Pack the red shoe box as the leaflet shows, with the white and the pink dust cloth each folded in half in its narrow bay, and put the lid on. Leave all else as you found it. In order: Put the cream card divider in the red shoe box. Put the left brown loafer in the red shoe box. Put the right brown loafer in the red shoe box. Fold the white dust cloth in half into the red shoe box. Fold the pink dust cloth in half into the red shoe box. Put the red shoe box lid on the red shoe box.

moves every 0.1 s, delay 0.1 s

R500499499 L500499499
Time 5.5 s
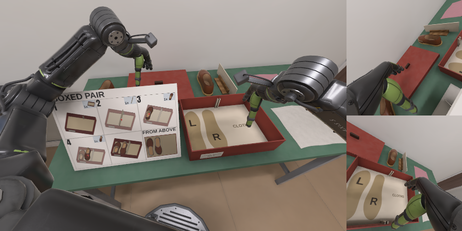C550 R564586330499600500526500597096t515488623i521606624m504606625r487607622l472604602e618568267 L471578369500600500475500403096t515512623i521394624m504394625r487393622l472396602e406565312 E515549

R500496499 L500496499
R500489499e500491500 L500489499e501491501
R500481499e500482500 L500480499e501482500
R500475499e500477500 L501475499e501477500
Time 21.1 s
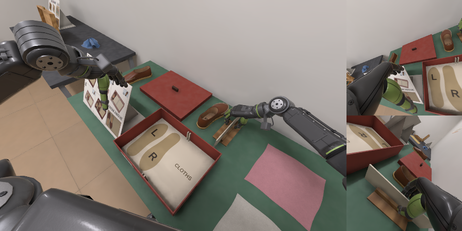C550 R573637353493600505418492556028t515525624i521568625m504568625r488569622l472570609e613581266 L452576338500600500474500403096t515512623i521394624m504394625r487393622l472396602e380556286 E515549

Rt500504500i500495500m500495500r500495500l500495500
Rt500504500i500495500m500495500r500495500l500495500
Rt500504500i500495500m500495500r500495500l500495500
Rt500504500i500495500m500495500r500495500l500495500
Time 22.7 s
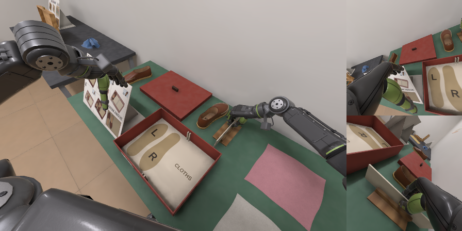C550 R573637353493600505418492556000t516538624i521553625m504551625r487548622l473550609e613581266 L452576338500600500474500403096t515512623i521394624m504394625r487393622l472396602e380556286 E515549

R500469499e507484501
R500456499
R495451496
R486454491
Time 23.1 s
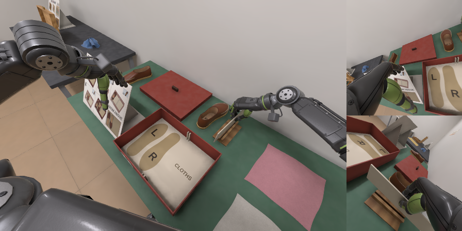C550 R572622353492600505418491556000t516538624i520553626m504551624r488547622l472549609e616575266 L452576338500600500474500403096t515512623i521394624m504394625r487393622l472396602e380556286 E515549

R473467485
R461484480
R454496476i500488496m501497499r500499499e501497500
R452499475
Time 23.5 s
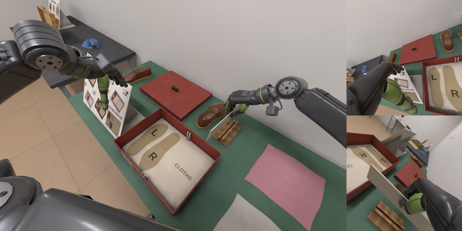C550 R559611346493600505418491556000t516538624i520553626m504551624r488547622l472549609e618570265 L452576338500600500474500403096t515512623i521394624m504394625r487393622l472396602e380556286 E515549

R452499475
R453499475
R454499475
R453499475
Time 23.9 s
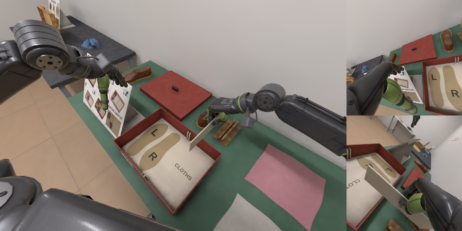C550 R538611336493600505418491556000t516538624i522553626m504551625r487548622l472549609e617570267 L452576338500600500474500403096t515512623i521394624m504394625r487393622l472396602e381556286 E515549

R453500475
R453500475
R454499476
R454499476e473504522
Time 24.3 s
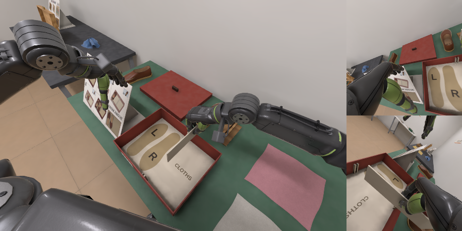C550 R517611325493600505418491556000t516538624i522553626m504551625r487548622l472549609e610573274 L452576338500600500474500403096t515512623i521394624m504394625r487393622l472396602e381556286 E515549

R457499477
R462499480
R474499485
R489499492
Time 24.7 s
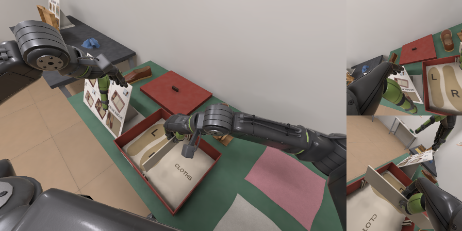C550 R499612316493600505418491556000t516538624i522553626m504551625r487548622l473549609e599575283 L452576338500600500474500403096t515512623i521394624m504394625r487393622l472396602e381557286 E515549

hold
hold
hold
hold
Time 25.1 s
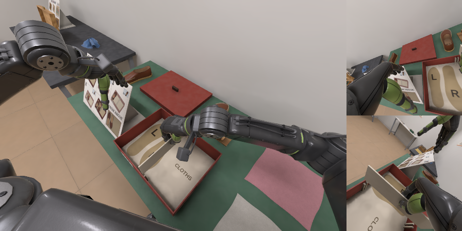C550 R498612315493600505418491557000t516538624i522553626m504551625r487548622l473549609e596576284 L453576338500600500474500403096t515512623i521394624m504394625r487393622l472396602e381557286 E515549

R499504502499500500500
R498509504498500501500
R498510504
R499508503
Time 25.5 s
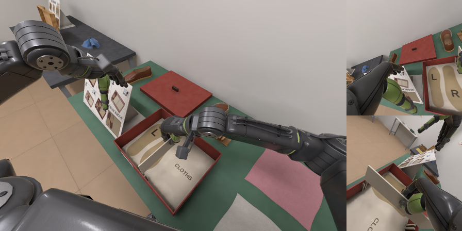C550 R497615317492600503418492557000t516538624i522553626m504551625r487548622l473549609e596577284 L452576338500600500474500403096t515512623i521394624m504394625r487393622l472396602e381557286 E515549

R499504501
hold
hold
hold
hold
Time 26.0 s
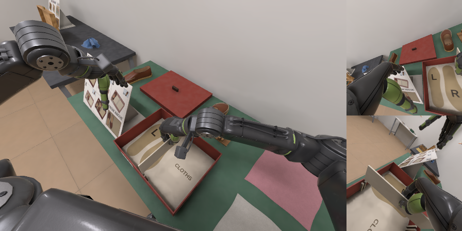C550 R496616317492600503418491557000t516538624i522553626m504551625r487548622l473549609e595579284 L452576338500600500474500403096t515512623i521394624m504394625r487393622l472396602e381557286 E515549

Rt500516494i498488494
R502498499
hold
hold
R501499499
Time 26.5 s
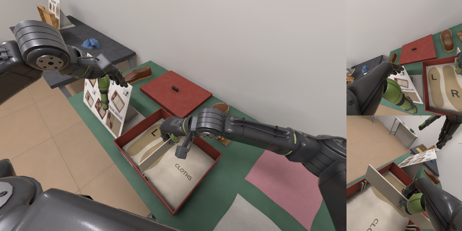C550 R497616318492600503418491557000t516538624i521553625m504551625r487548622l473549609e595579284 L452576338500600500474500403096t515512623i521394624m504394625r487393622l472396602e381557286 E515549

hold
hold
R500500498500500499500
R500500498500500498500
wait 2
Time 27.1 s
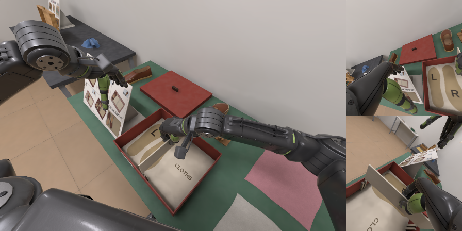C550 R497617317494600503418493557000t516538624i521553625m504551625r487548622l473549609e595578284 L452576338500600500474500403096t515512623i521394624m504394625r487393622l472396602e381557286 E515549

hold
R500503498
R500507498
R500509498
R500507499501499500500
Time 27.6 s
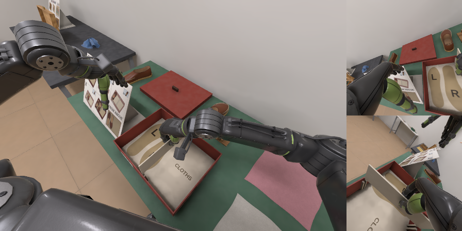C550 R497618317494600503418493557000t516538624i521553625m504551625r487548622l473549609e594579284 L452576338500600500474500403096t515512623i521394624m504394625r487393622l472396602e381557286 E515549

R500503499
R501500498500500500500
R501499498
hold
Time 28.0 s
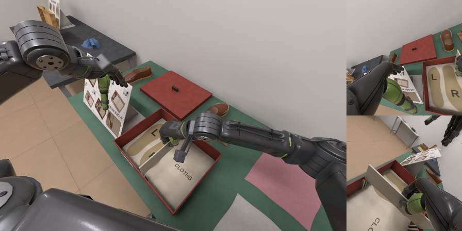C550 R496621317494600504418493556000t516538624i521553625m504551625r487548622l473549609e594581283 L452576338500600500474500403096t515512623i521394624m504394625r487393622l472396602e381557286 E515549

hold
R500501499
R500504499
R501505499
R501504499
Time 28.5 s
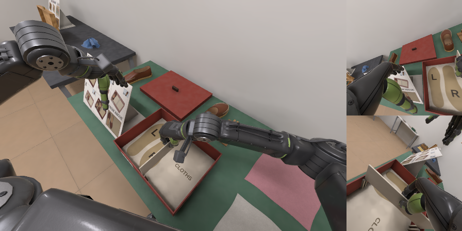C550 R496622317494600504418493556000t516538624i521553625m504551625r487548622l473549609e594581283 L452576338500600500474500403096t515512623i521394624m504394625r487393622l472396602e381557286 E515549

R501502499
hold
hold
R501508499
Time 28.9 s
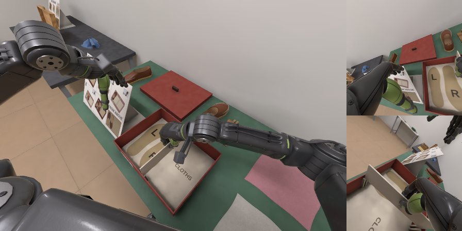C550 R496623317494600504418493556000t516538624i521553625m504551625r487548622l473549609e594582283 L452576338500600500474500403096t515512623i521394624m504394625r487393622l472396602e381557286 E515549

R500517498
R500521498
R501521499
R501520498
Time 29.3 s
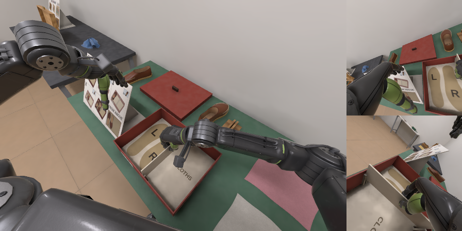C550 R496631317494600504418493556000t516538624i521553625m504551625r487548622l473549609e594585281 L452576338500600500474500403096t515512623i521394624m504394625r487393622l472396602e381557286 E515549

R501516499
R500511499e498503499
R500508499
hold
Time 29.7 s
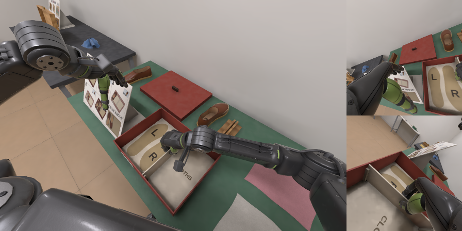C550 R496638317494600504418493556000t516538624i521553625m504551625r487548622l473549609e593589279 L452576338500600500474500403096t515512623i521394624m504394625r487393622l472396602e381557286 E515549

R501500498
hold
hold
R500500499t500512496i499491497m500498499r500499499 Lt500495501i500505501m500506500r500506500l500504502
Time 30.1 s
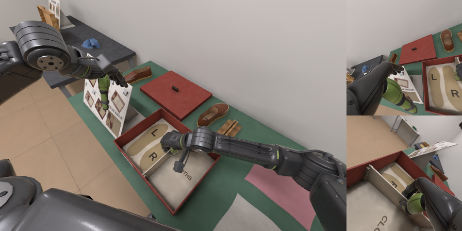C550 R496638317494600504418493556000t516538624i521553625m504551625r487548622l473549609e593589279 L452576338500600500474500403096t515512623i521394624m504394625r487393622l472396602e381557286 E515549

Rt500504499i500497499m500499500r500499500 Lt500496501i500504501m500501500
Rt500499500i500501500m500501500r500501500l500501500 Lt500478504i500512503m500508500r500507500l500505503
Rt500497500i500503500m500503500r500503500l500504500 Lt500494500i500506500m500505500r500505500l500504502
R501500499t500495500i500505500m500505500r500505500l499505500 Lr500505500
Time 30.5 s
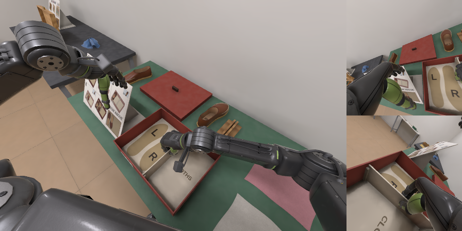C550 R496639317494600504418493556001t515536624i521554626m504552625r487549622l473550609e593589279 L452576338500600500474500403084t515500626i521403626m504399625r488400622l472400605e381557286 E515549

Rt500486500i500515499m500515500r500518501l499520501 Lt500504498m500504500
Rt500489500m500515500r500515500l500517500 Lt500491501i500503501m500505500
Rt500494500i500509500 Lt500501500i500499500m500502500l500501501
Rr500506499l501505499 Lt500502500i500499500
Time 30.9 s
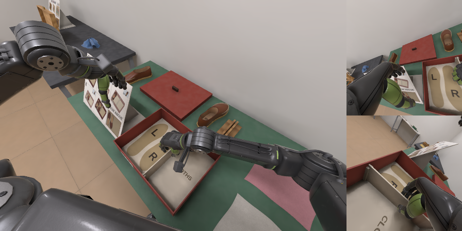C550 R496639317494600504418493556027t515525624i521568625m504566625r487564622l472567610e593589279 L452576338500600500474500403076t515497625i521406626m504405625r488404622l472403606e381557286 E515549

Li500498499
R501497499 L502499500500501500500
R501487499 L508500509500505501500
R502475499 L515501519500510503500l500499500
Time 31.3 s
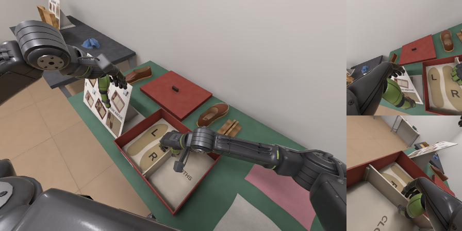C550 R496638317494600504418493556028t515525624i521568625m504569625r487569621l472570609e593589279 L453576339500600500473500404081t515501625i521405625m504405625r488404622l472404607e381557286 E515549

R506463499 L521502527500514504500
R513458497 L524503531499516504500
R527462494500500499500 L525503532499517504500
R539470491499500499500 L524503532500517504500
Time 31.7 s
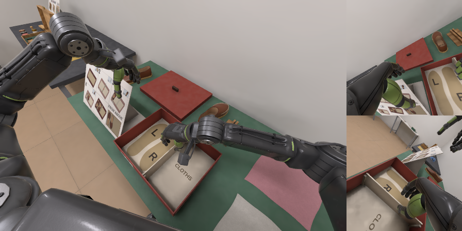C550 R500622316494600504418493556028t515525624i521568625m504569625r487569621l472570609e597582281 L462578351494600499453496412082t515501625i521404625m504405625r488404622l472405607e391562298 E515549

R545475489 L524502531501517504500
R546478489499500499500e537477475 L523503530501517504500
R547478490 L521504530500517504500
R546478491 L519506528500517504500
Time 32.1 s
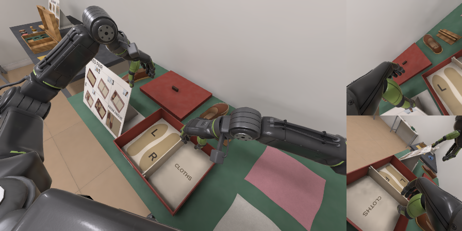C550 R520612313495600503418494557028t515525624i521568625m504569625r487569621l472570609e612573272 L471580366488599500432492427082t515501625i521404625m504405625r488404622l472405607e403565310 E515549

R546478491499500499500 L516507525501517503500
R546479490 L514509522502517503500
R546479490499500499500 L510510519502517504500
R546478491 L508511516502517504500
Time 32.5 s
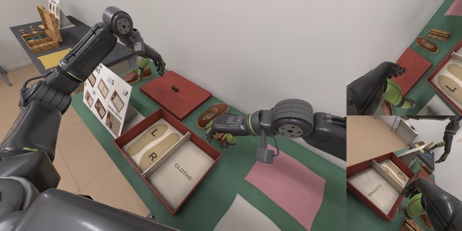C550 R540602309496600502418496557028t515525624i521568625m504569625r487569621l472570609e625564256 L477584377483598504416488447082t515501625i521404625m504405625r488404622l472405607e414565317 E515549

R545478491499500499500 L505513514502517504500
R546479491 L503516512502517503500
R546479491499500499500 L500517509502517503500
R545479491 L497518507502517504500
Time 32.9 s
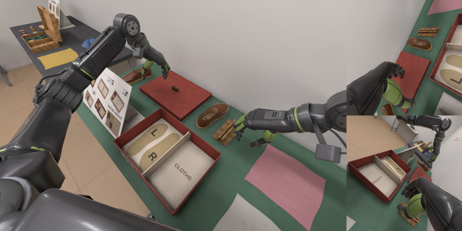C550 R561593305497600502418497557028t515525624i521568625m504569625r487569621l472570609e632558239 L479590384479597512406483471082t515501625i521404625m504405625r488404622l472405607e421566320 E515549

R545478491499500499500 L494519504502517504500
R546478492499500498500 L492521502503517503500
R545479491 L491521502503516503500
R544479491499501499500 L491522502502516503500
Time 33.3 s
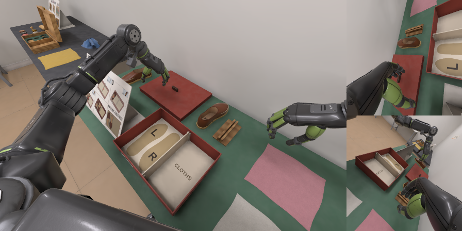C550 R581584302499600501417498556028t515525624i521568625m504569625r487569621l472570609e635554225 L476599386478595521402478495082t515501625i521404625m504405625r488404622l472405607e422568320 E515549

R541480492 L491521501502517503500
R534483493499500499500 L491521501503517503500
R519490496 L492518501503514503500
R506497499 L494514501502511502500
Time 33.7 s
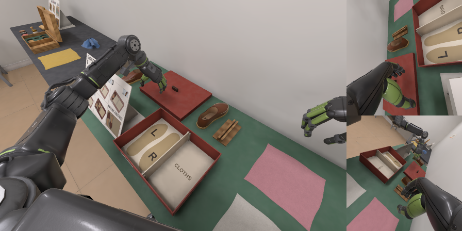C550 R598576299499600500418499557028t515525624i521568625m504569625r487569621l472570609e635552218 L473609388479593529405473518082t515501625i521404625m504405625r488404622l472405607e422571320 E515549

L496507500501506501500
R498499499
L499499499500500500500
hold
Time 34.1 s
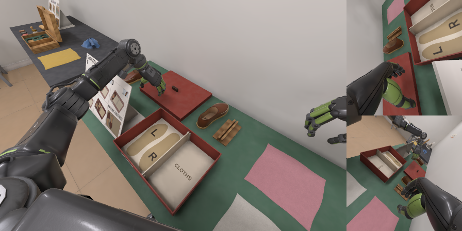C550 R598576299499600500418500557028t515525624i521568625m504569625r487569621l472570609e635552218 L472612388480593532407472525082t515501625i521404625m504405625r488404622l472405607e423573319 E515549

hold
hold
R498499500 L498499499e499496501
hold
L498498499
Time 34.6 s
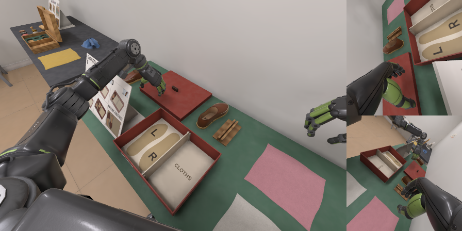C550 R598576299499600500418500557028t515525624i521568625m504569625r487569621l472570609e635552218 L472612388480593532407472525082t515501625i521404625m504405625r488404622l472405607e422572320 E515549

hold
hold
B500500497
B499501487
R499499499 B498501472
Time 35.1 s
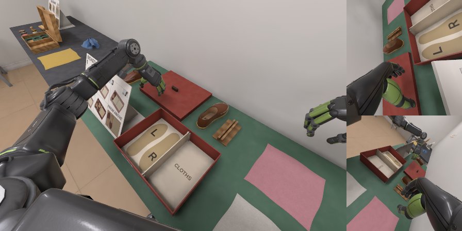C550 R598576299500600500418500557028t515525624i521568625m504569625r487569621l472570609e635552218 L472612388480593532407472525082t515501625i521404625m504405625r488404622l472405607e422572319 E515549

B497501458
B496501447
B495502438
B495502431
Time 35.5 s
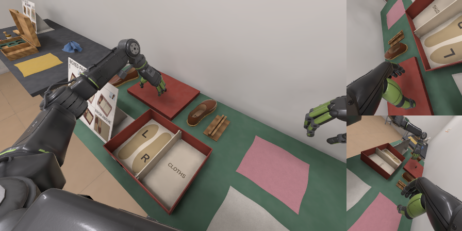C550 R598576299500600500418500557028t515525624i521568625m504569625r487569621l472570609e635552218 L472612388480593532407472525082t515501625i521404625m504405625r488404622l472405607e422572319 E515549

B495502428
B495502429
B495502432
B495502438
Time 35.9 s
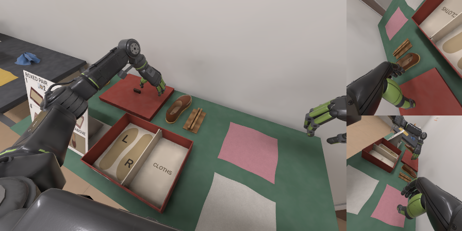C550 R598576299499600500418500557028t515525624i521568625m504569625r487569621l472570609e635552218 L472612388480593532407472525082t515501625i521404625m504405625r488404622l472405607e422572320 E515549

B496502448
B497501460
R498499500 B498500473
B499500487
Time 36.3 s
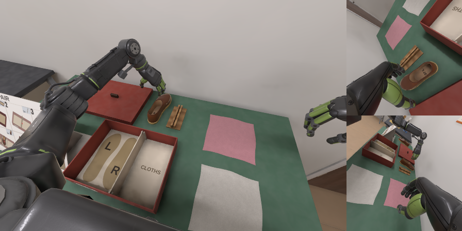C550 R598576299499600500418500557028t515525624i521568625m504569625r487569621l472570609e635552219 L472612388480593532407472525082t515501625i521404625m504405625r488404622l472405607e422572320 E515549

hold
hold
hold
hold
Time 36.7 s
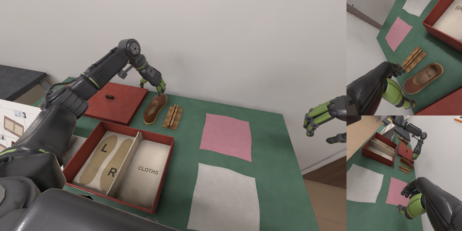C550 R598576299499600500418500557028t515525624i521568625m504569625r487569621l472570609e635552218 L472612388480593532407472525082t515501625i521404625m504405625r488404622l472405607e422572319 E515549

hold
hold
hold
L500514500
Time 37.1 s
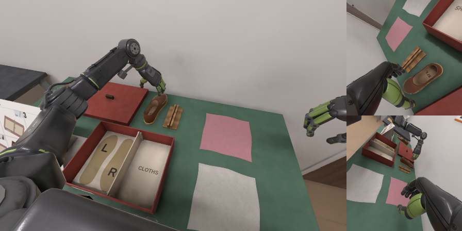C550 R598576299500600500418500557028t515525624i521568625m504569625r487569621l472570609e635552219 L472612388480593532407472525082t515501625i521404625m504405625r488404622l472405607e422572320 E515549

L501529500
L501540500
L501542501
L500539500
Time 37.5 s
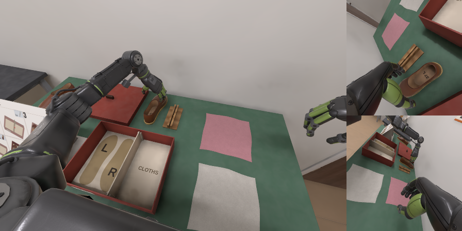C550 R598576299500600500418500557028t515525624i521568625m504569625r487569621l472570609e635552219 L472628389480593532407472525082t515501625i521404625m504405625r488404622l472405607e424578318 E515549

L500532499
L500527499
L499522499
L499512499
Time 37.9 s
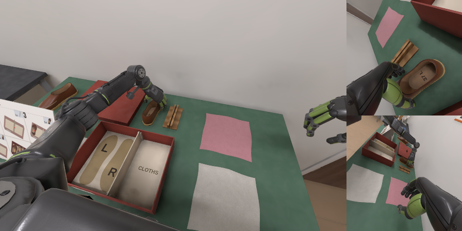C550 R598576299500600500418500557028t515525624i521568625m504569625r487569621l472570609e635552219 L473640389480593532408472525082t515501625i521404625m504405625r488404622l472405607e426582317 E515549

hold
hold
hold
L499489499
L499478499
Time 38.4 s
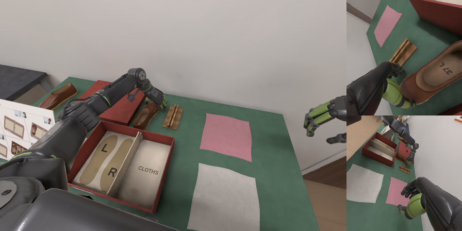C550 R598576299500600500418500557028t515525624i521568625m504569625r487569621l472570609e635552219 L473642389480593532408472525082t515501625i521404625m504405625r488404622l472405607e427584317 E515549

L499469499
L498465499
L499469499
L499478499e498488504
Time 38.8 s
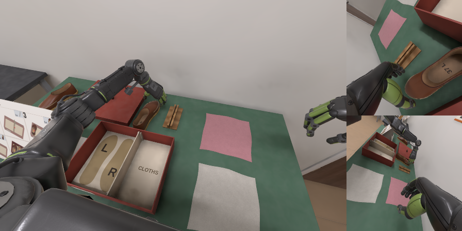C550 R598576299499600500418500557028t515525624i521568625m504569625r487569621l472570609e635552218 L472630389480593532407472525082t515501625i521404625m504405625r488404622l472405607e425580318 E515549

L499488500
hold
hold
hold
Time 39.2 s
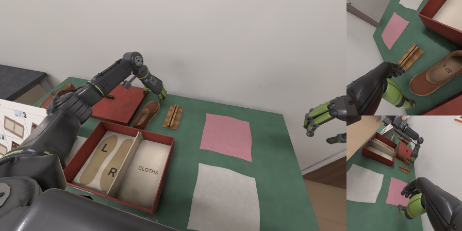C550 R598576299500600500418500557028t515525624i521568625m504569625r487569621l472570609e635552219 L472624389480593532407472525082t515501625i521404625m504405625r488404622l472405607e424576319 E515549

L492501489
L485502478
L478503469
L475506466
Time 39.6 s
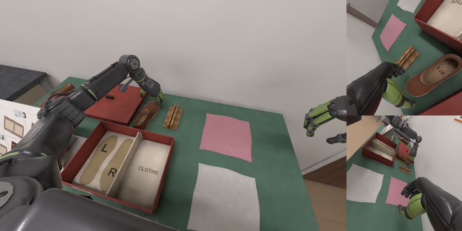C550 R598576299499600500418500557028t515525624i521568625m504569625r487569621l472570609e635552218 L467625381480593532408471525082t515501625i521404625m504405625r488404622l472405607e414579313 E515549

L480516473
L489525484
L496528494499500500500
L499526498
